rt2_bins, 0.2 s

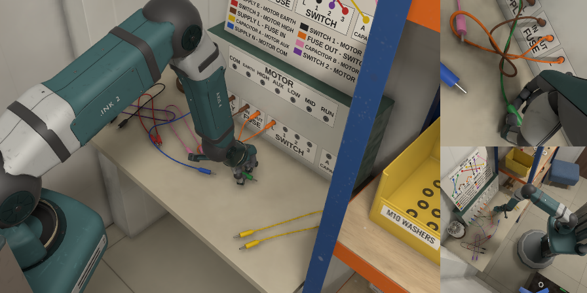R 568 -242 796, -4 -20 -98, 98 -18 0, 1, tips 17 34 105, 19 57 106, 6 43 70. Base. Camera -258 -393 1717, 69 19 -70, 27 -96 1

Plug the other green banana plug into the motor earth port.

0 128 128 133 128 128 128 255 128 125 129 128 131 130 128 128 127 128 128 128
